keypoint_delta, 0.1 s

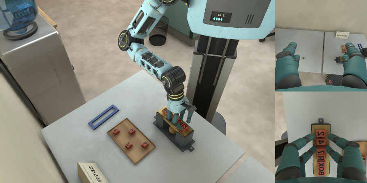R 137 753 482, 18 95 -24, -78 0 -62, 32, tips 19 -24 131, 19 24 131, -19 18 132, -19 -18 132. L 385 327 329, -59 61 -53, -68 -1 74, 112, tips 19 66 131, 19 -66 131, -19 -66 131, -19 66 131. Base. Camera 882, -4 75 66, 100 6 0

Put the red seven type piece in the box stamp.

R505498494488503506495503511t500501500i500499500m500494498r500506498 L500500499 B500500500
